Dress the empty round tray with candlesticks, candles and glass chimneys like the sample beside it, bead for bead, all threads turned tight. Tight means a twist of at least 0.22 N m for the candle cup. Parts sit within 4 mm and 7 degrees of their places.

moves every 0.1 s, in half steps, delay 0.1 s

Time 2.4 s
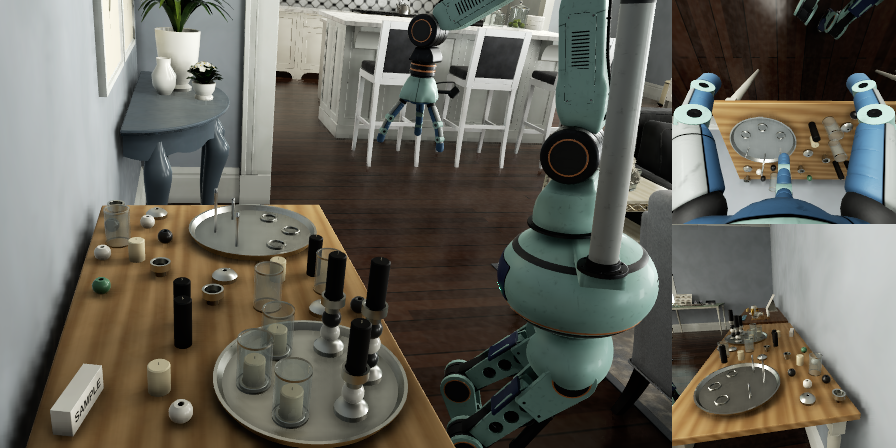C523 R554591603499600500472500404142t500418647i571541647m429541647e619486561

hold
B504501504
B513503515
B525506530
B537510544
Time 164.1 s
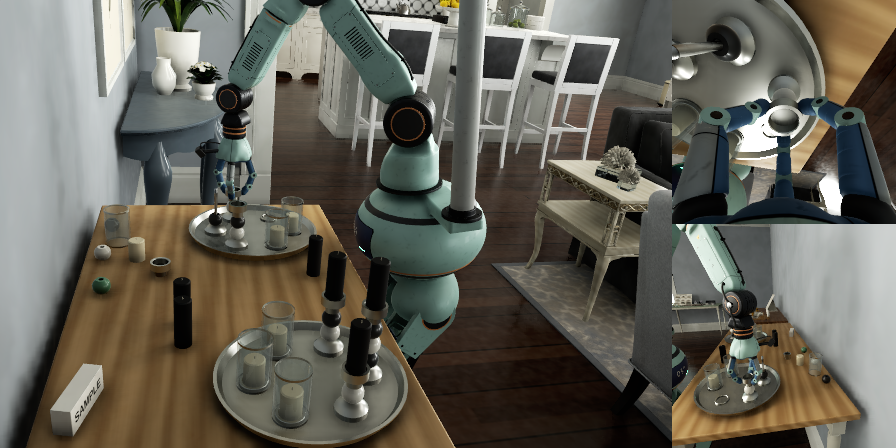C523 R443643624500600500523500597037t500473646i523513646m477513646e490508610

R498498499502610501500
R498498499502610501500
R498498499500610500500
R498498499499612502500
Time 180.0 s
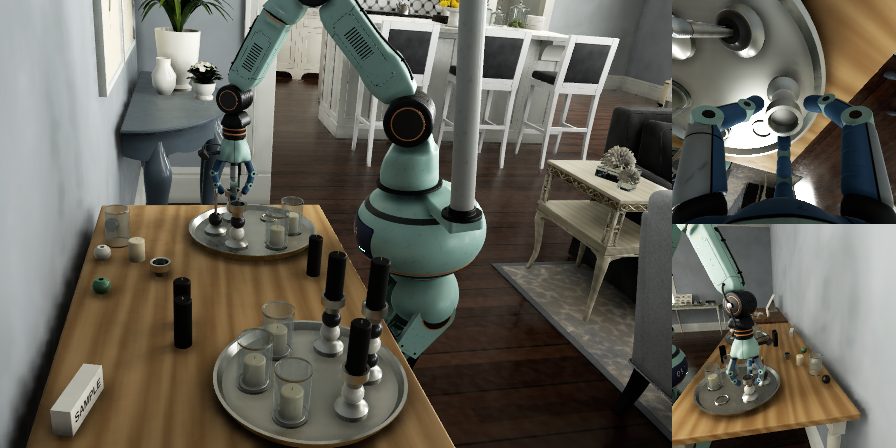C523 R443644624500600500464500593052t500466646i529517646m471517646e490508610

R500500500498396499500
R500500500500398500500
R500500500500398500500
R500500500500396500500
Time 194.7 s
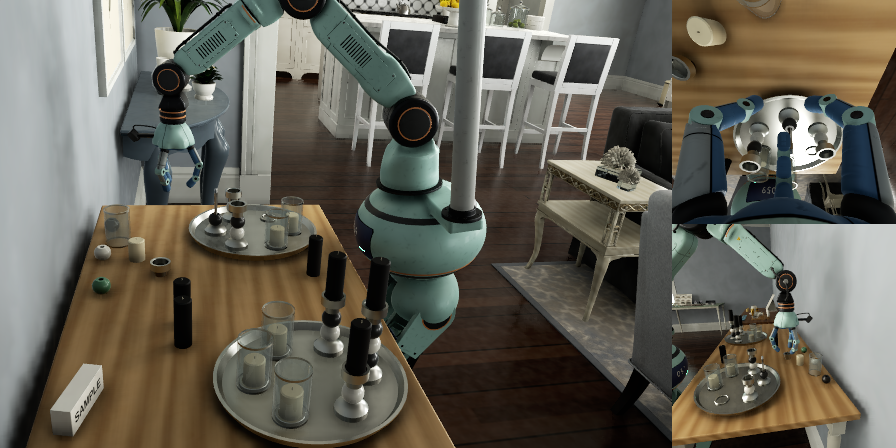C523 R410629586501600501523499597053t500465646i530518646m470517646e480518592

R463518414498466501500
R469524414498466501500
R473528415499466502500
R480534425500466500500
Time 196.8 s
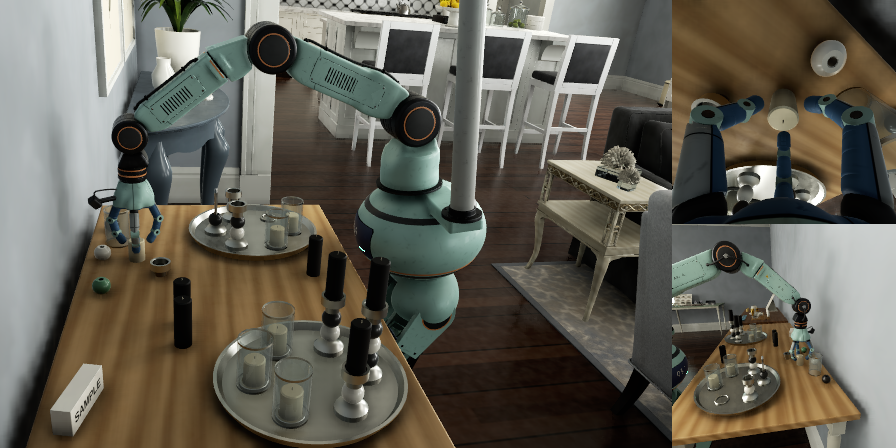C523 R399654557500600500471500596045t500469646i527516646m473515647e468543578

Rt500511500i491494500m510494500
Rt500510500i491494500m509495500
Rt500502499i497498499m504498498
Rt500505496i492496495m509495494
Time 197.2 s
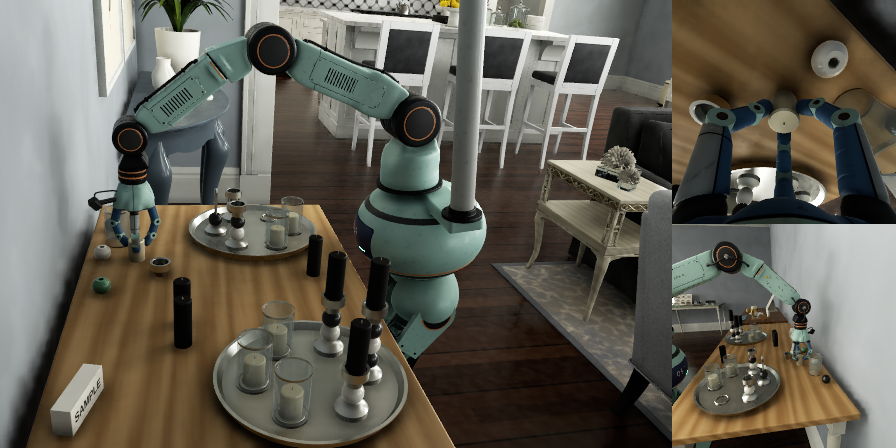C523 R399654557500600500471500596032t500476648i521512648m479512648e468543578

Rt500508495i489493493m513492492
Rt500506497i493496496m508495496
R500498500
R500488500500496500500
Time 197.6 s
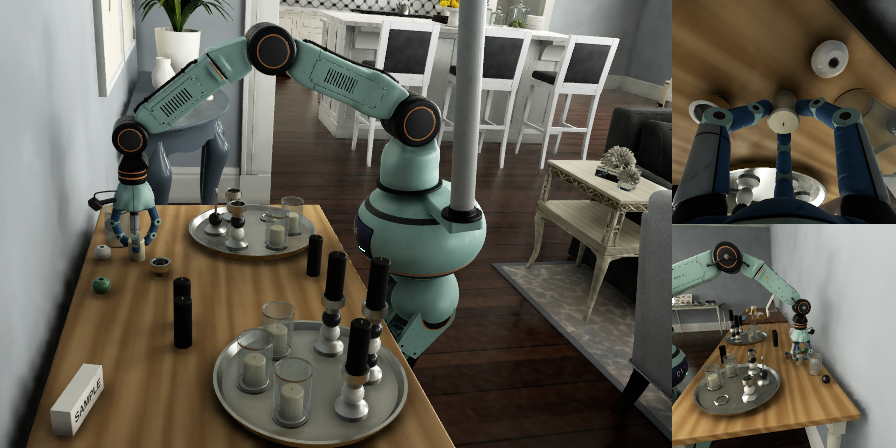C523 R399654557500600500471500596031t500476646i521512646m480512646e468543578

R502474501500488500500
R505456504500480500500
R514440510500472500500
R528424525500466500500
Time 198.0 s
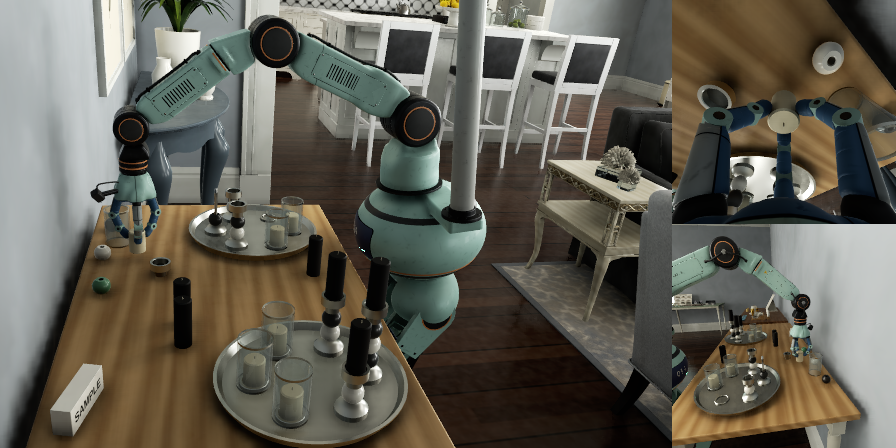C523 R400645558500600500458500591031t500476646i521512646m480512646e471536579

R545420538500466500500
R558424550500466500500
R567438557501466498500t500507497i491496496m509493496
R573450563501466498500t500509497i489495496m510492495
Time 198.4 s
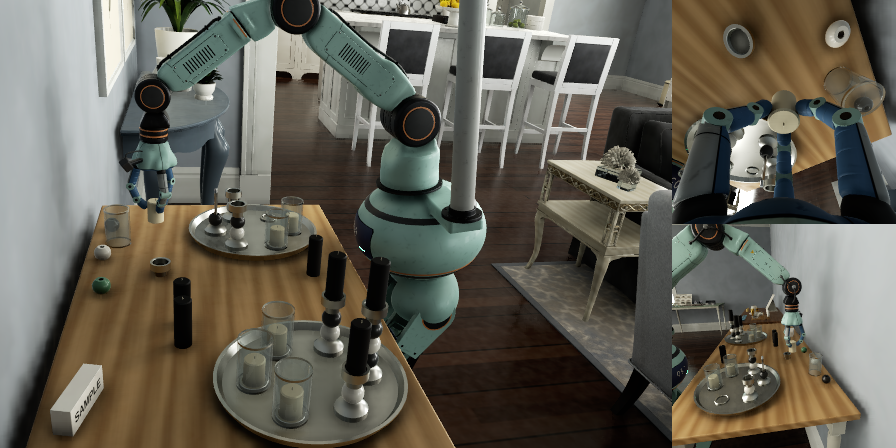C523 R412630568499600500436500577031t500476646i521512646m480512646e483517585

R578458567501466498500t500509496i489494495m511492494
R578466567501468498500
R580472569501466498500
R581480572501466498500m511493495
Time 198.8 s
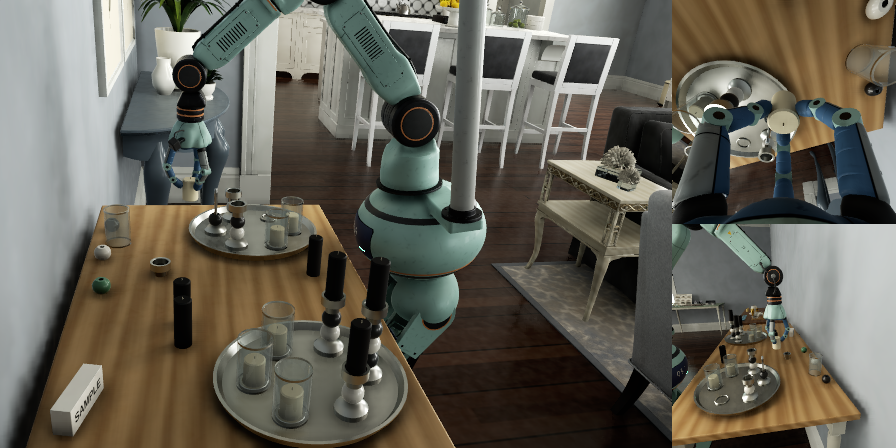C523 R429622582499600500418499558030t500476646i520512645m480511646e496503593

R581486574501466498500
R576494576501468498500
R573500578501468498500
R570508581501466498500
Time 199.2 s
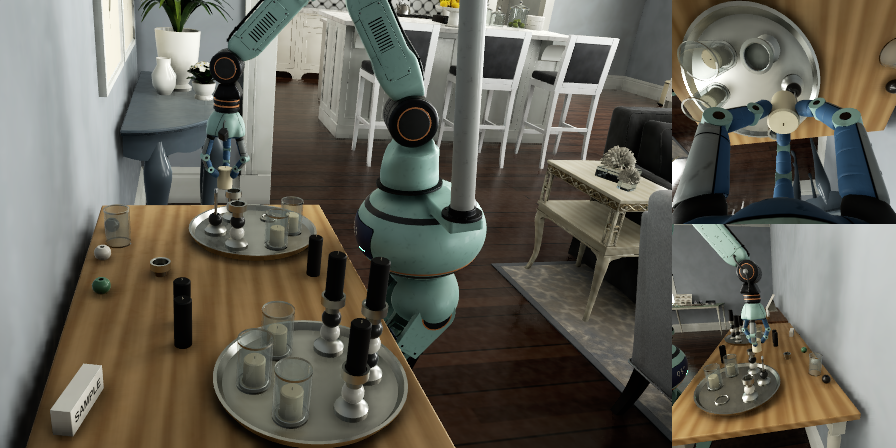C523 R446620599499600499406499535030t500476646i520512645m480511646e508495599

R563516583502466499500
R556528585502466499500
R549538583501466498500
R541554581501466498500
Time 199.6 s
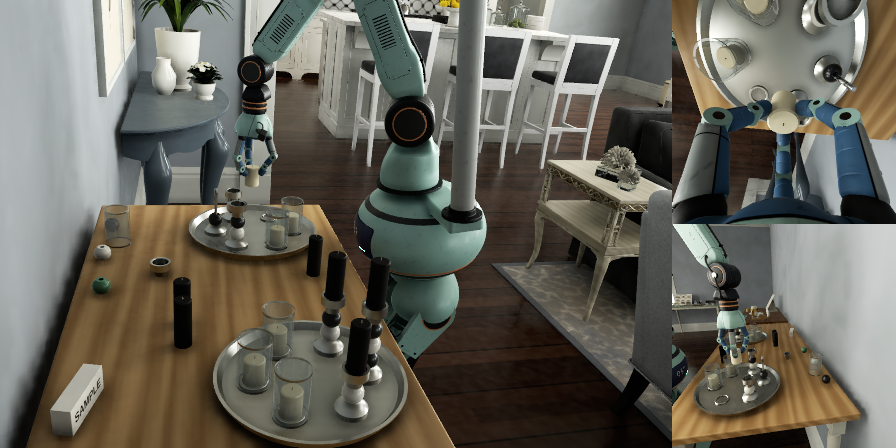C523 R459626618499600499401500510030t500476646i520512645m480511646e511494605

R533566572502466499500
R524570553502466499500
R515566534500466500500
R508552517500466500500
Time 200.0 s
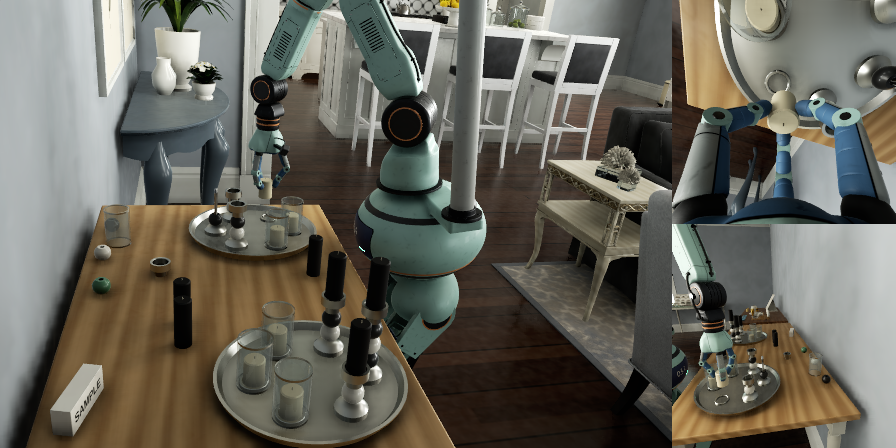C523 R464640630500600499401500484030t500476646i520512645m480511646e501500613

R502534507502470501500
R499518502502482501500t500507498i492495497m509494496
Rt500506498i494496498m507495497
R500500500500498500500
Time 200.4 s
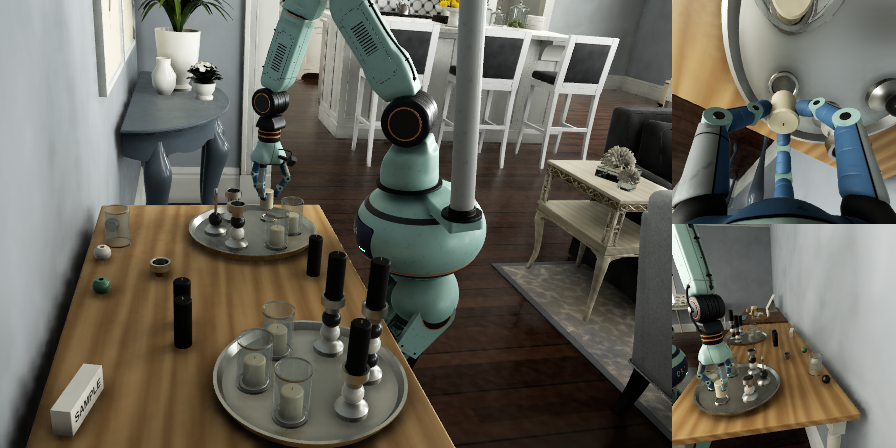C523 R464645631500600500405500470031t500476646i520512646m480511646e497503614

hold
hold
R509510490
R517522484
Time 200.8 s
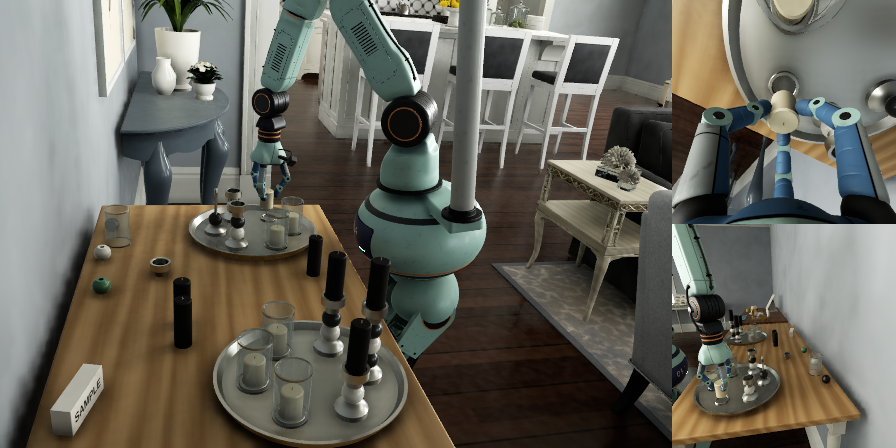C523 R465646630500600500405500470031t500476646i521512646m480511646e497503614

R512524489
R503520497
R499516502
R499514502
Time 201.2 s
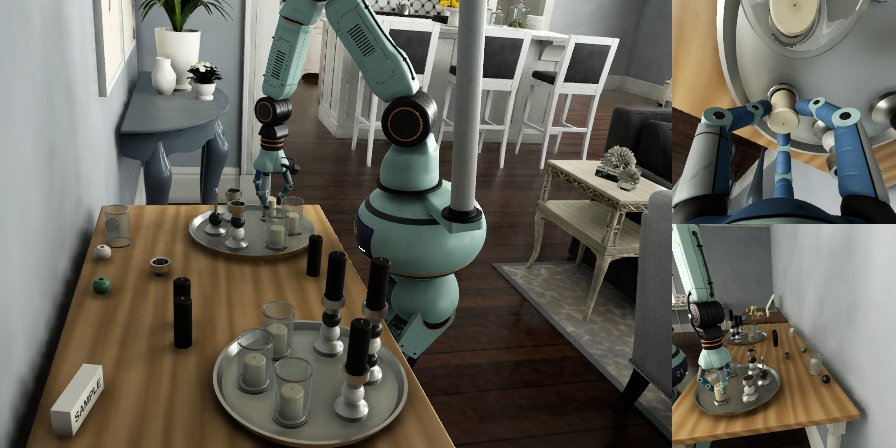C523 R467651629500600500405500470031t500476646i521512646m480511646e494506615

R500512500
R500510500
R500508500
hold
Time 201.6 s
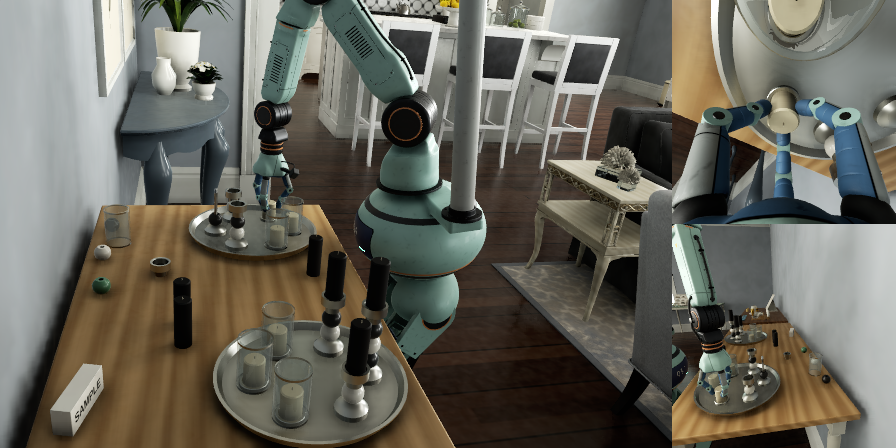C523 R467653629500600500405500470031t500476646i521512646m480511646e492508615

hold
Rt500505498i495497498m505496498
Rt500502499i498499499m502499499
Rt500499500i501501500m499501500
Rt500497500i503502500m497502500
Rt500495500i504502500m496502500
Rt500494500i505503500m494503500
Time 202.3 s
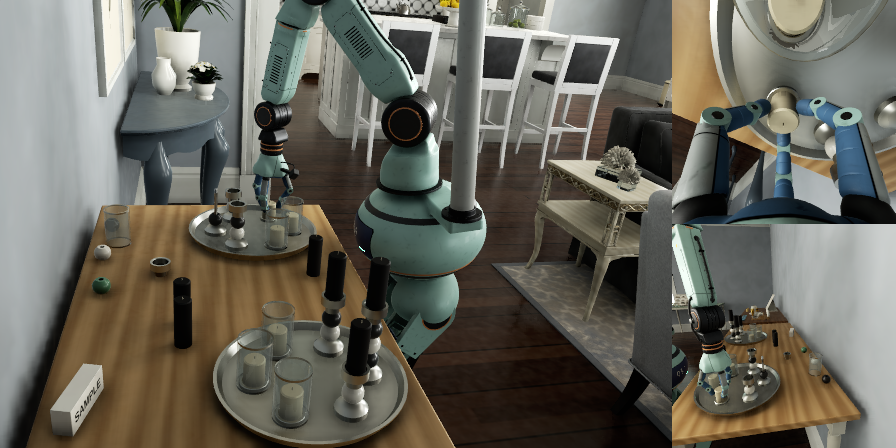C523 R467653629500600500405500470036t500473646i522513646m478512646e492508615

Rt500496500m496503500
Ri503502501
R500496500
R500480500t500500501
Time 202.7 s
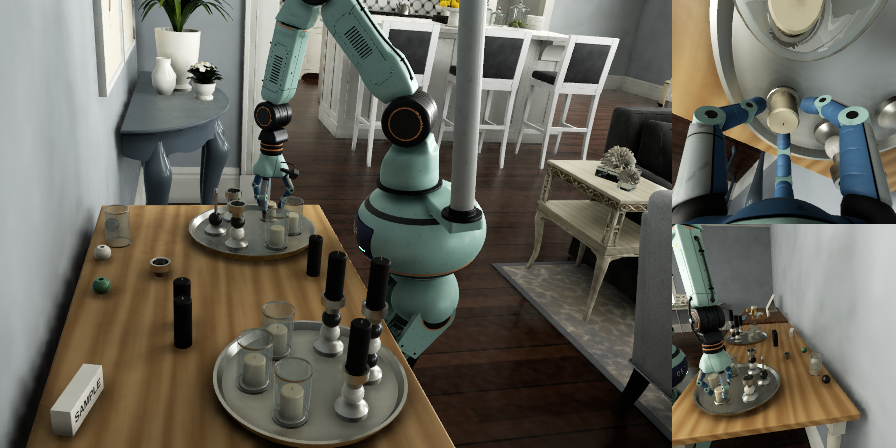C523 R467653629500600500405500470046t500469646i527515646m473515646e492507615

R500460500
R493438496
R482422489t500494500i505503500m494503501
R463422477t500485500i512507500m487508501
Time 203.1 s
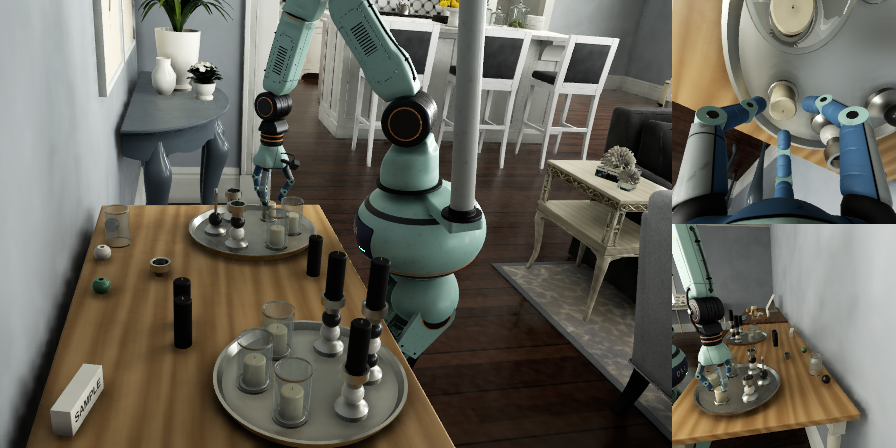C523 R465642628500600500405500470047t500469647i527516647m473516646e502500611

R444432465
R427448456m491505500
R417462449
R414474446
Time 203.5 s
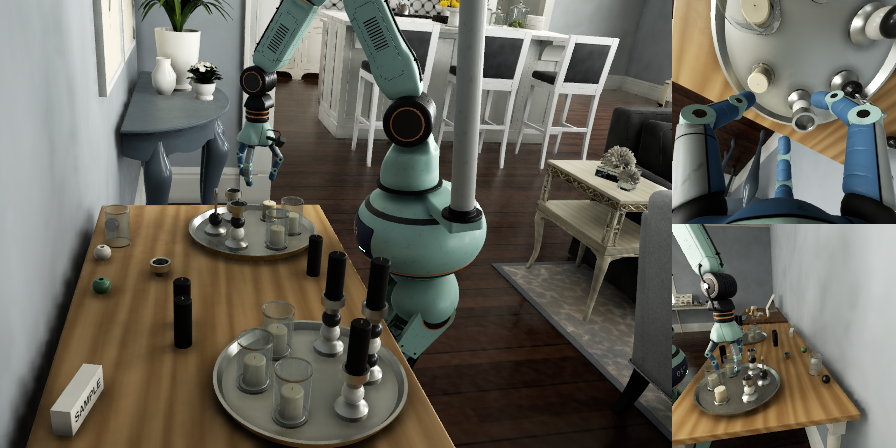C523 R452629620500600500405500470074t500454647i538522647m461523647e504498606

R411482447
R411490447499498502500
R412496445
R414500446
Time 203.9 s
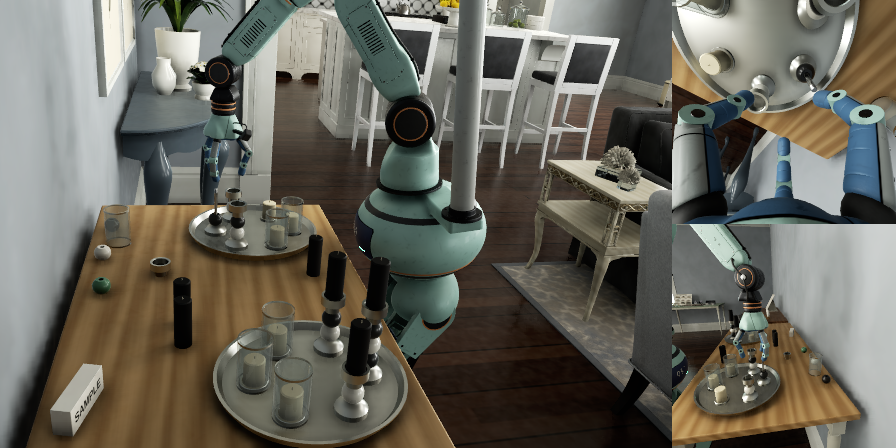C523 R433625608500600501405500469075t500454647i539523647m460523647e495504602

R412504445
R410508445
R412510445
R410512445
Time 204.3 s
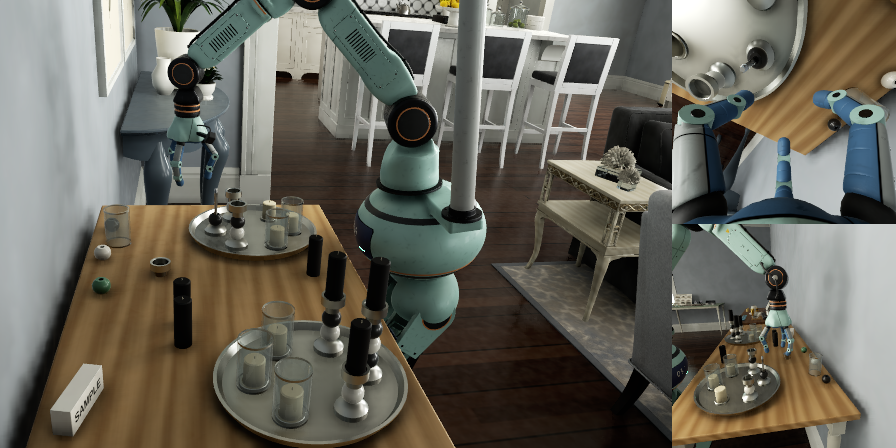C523 R414626595500600500405500469076t500454647i539523647m460523647e483514597

R411516447
R412520445
R414522446
R424524453
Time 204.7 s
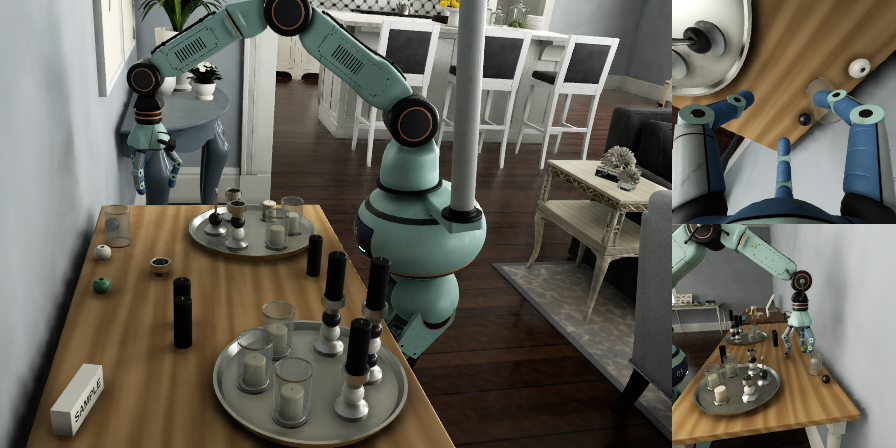C523 R395630583501600500405501469076t500454647i539523647m460523647e471532591

R438522463
R455520474499498502500
R473518484
R488510492
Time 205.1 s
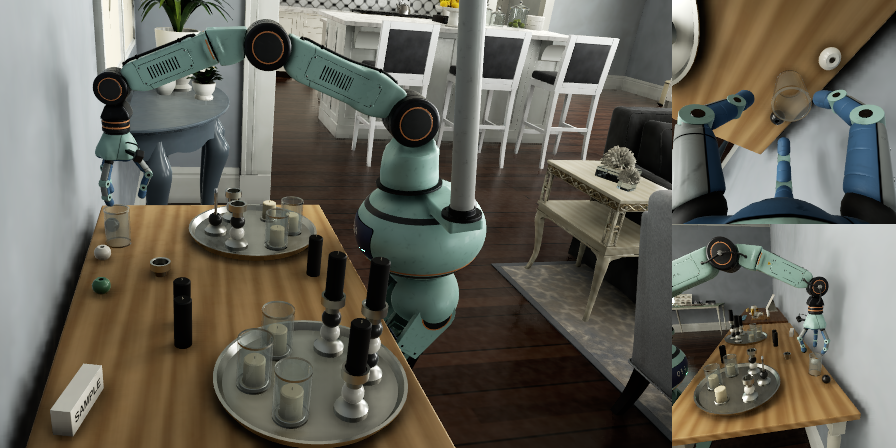C523 R383635576500600500405501468076t500454647i539523647m460523647e465546588

hold
hold
hold
hold
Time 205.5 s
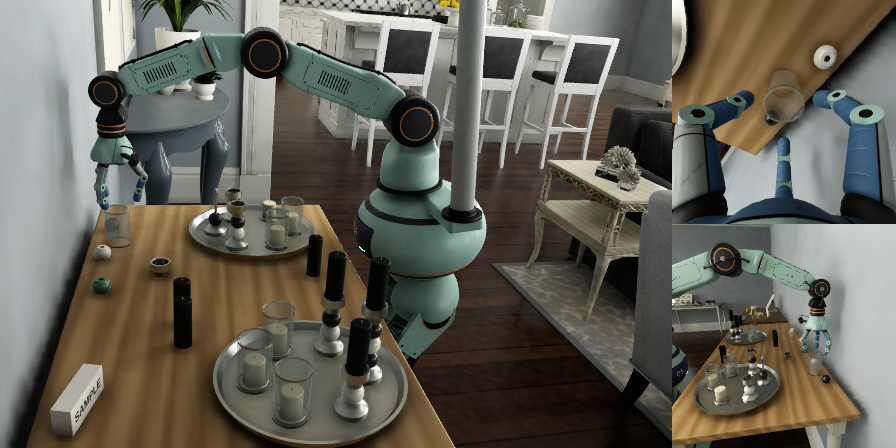C523 R382635575500600500405500468076t500454647i539523647m460523647e465547588

hold
R499502502
hold
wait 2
R501512498
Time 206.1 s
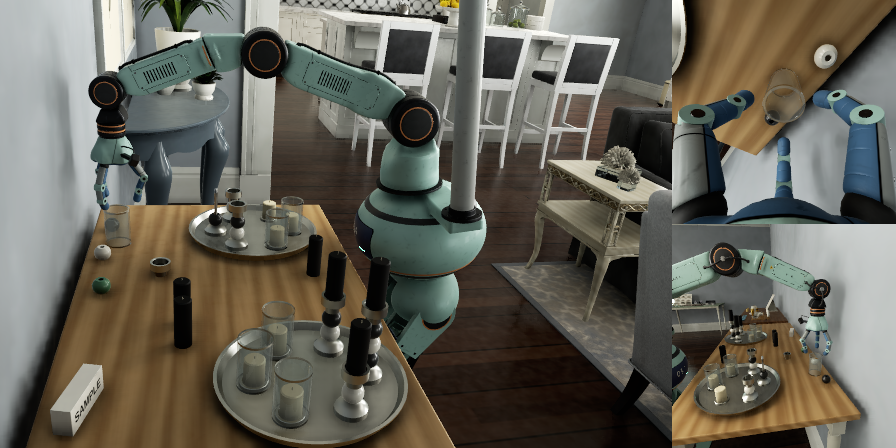C523 R382636576500600500405500468076t500454647i539523647m460523647e465547588

R499524498
R498536499
R500538500
R500534500
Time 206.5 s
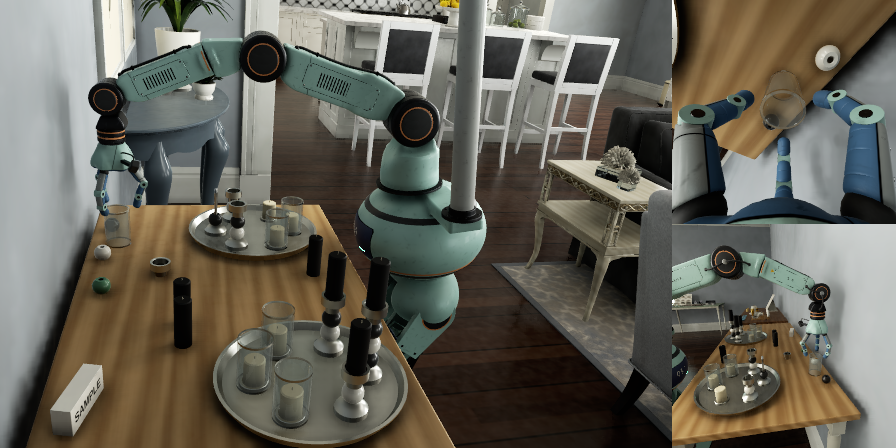C523 R382641575500600500405500468076t500454647i539523647m460523647e463551588

R500526500t500506500i495497500m505497500
R500518500t500512500i489494500m511494500
R500510500t500512500
Rt500513500i489494500m511494500
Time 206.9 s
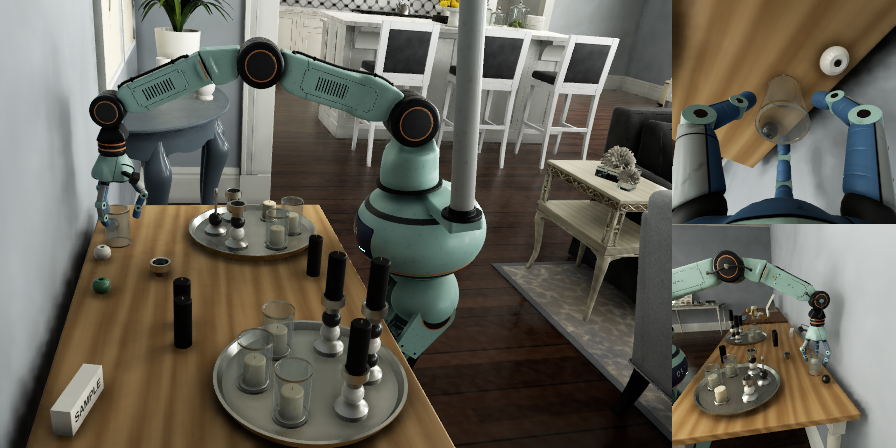C523 R382646575500600500405500468062t500461647i533519647m466520647e463553588

Rt500502499i498499499m503499499
Rt500507498i492495497m509495497
Rt500512495i484490493m516490493
Rt500516495i481488492m519488492
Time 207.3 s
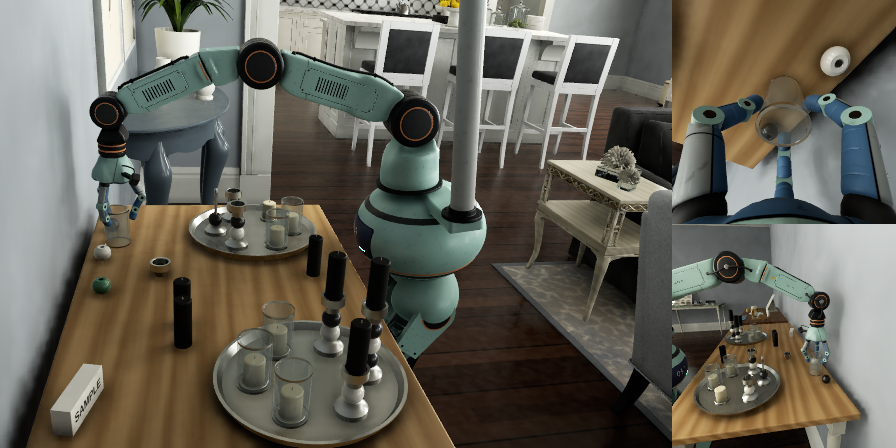C523 R382647575500600500405500468053t500465647i530517647m470518647e463553588

Rt500515495i481489493
R500498500
R500488500i482490493
R502474501
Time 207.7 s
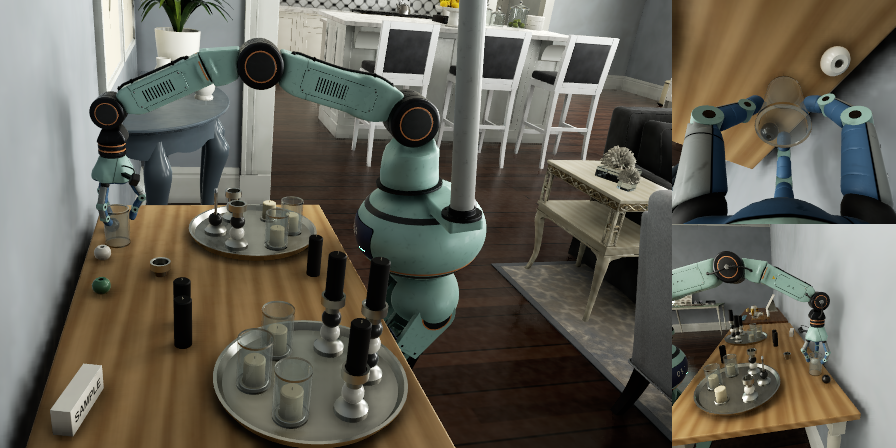C523 R382646575500600500405500468051t500466646i529517646m470517646e463552588

R508456507
R518440516500498500500
R537432532
R552428549
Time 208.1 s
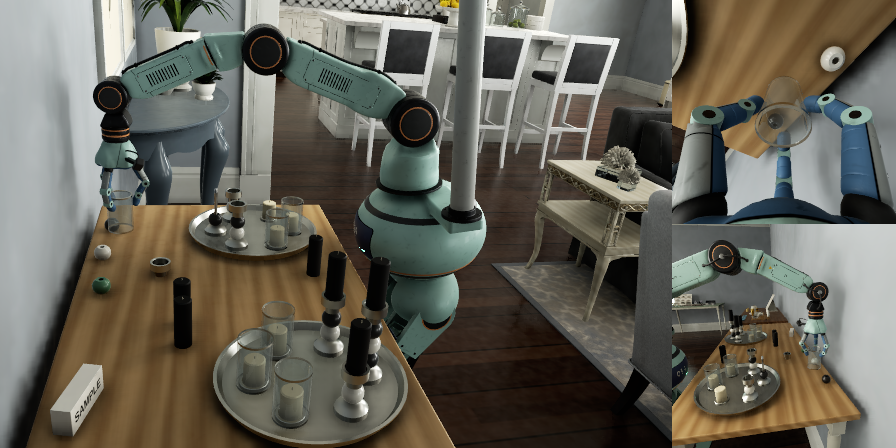C523 R386634579499600500406499467051t500466646i529517646m470517646e467540590

R564438558
R573450563501498498500
R579462565
R581470563501498498500
